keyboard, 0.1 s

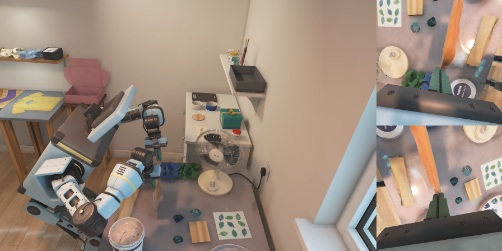R -111 908 937, 20 96 18, 98 -20 -3, 3. L -101 899 1133, 20 96 -20, -98 21 4, 2. Base. Camera 1129, 3 52 86, 100 -6 0

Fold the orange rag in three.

-
